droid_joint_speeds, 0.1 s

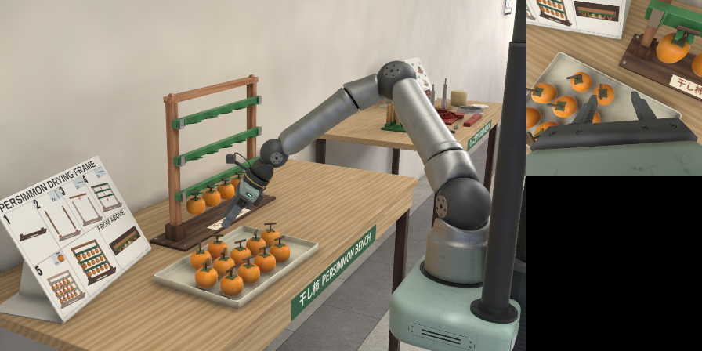R joints 46 50 56 106 -58 19 9, 654 13 108, 50 29 -82, 51 -86 1, 62. Torso joints 502. Base. Camera -226 1328 714, 48 -83 -29, -86 -50 0

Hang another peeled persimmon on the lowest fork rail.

[-0.35, 0.00, -0.11, 0.14, -0.14, -0.17, 0.06, 0.43, 0.008, 0.000, 0.000, 0.00]
